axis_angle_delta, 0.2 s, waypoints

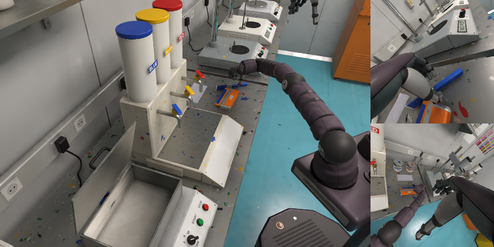R 485 69 1455, 0 0 -100, 100 0 0, 114, tips 15 -24 137, 21 109 141, 4 109 141, -13 110 136, -28 111 118. L 898 36 907, 22 -5 -98, -95 23 -22, 42, tips 15 -11 140, 21 -68 141, 4 -68 140, -13 -84 136, -27 -86 121. Camera -318 940 1839, 69 -31 -66, -41 -91 0

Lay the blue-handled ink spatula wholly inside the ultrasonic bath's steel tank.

right position: 0.0 0.0 0.0; rotation: 0.24 -0.97 -0.02 0.1
left position: 0.5 -0.8 0.3; rotation: 0.10 -0.23 0.97 2.6; gripper: 4.5; thumb: 0.0 0.2 -0.1; index: 0.0 0.0 0.0; middle: 0.0 0.0 0.0; ring: 0.0 1.2 0.0; little: 0.0 1.2 0.0
